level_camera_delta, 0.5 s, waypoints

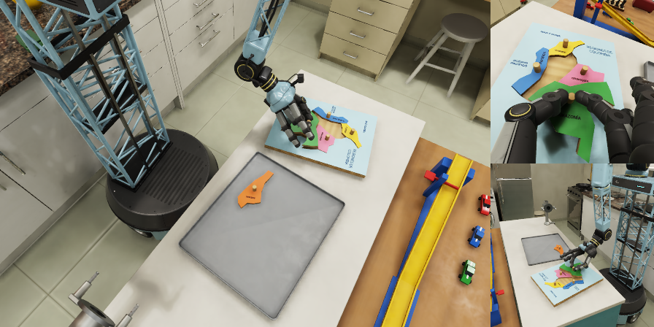R 218 833 707, 72 62 -30, -27 -14 -95, 8, tips 0 -18 176, 30 99 175, 0 14 178, -30 98 175. Camera 1698, 0 85 53, 100 0 0

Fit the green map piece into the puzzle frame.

R500507499499499499492t500510496i500500500m500483493r500500500
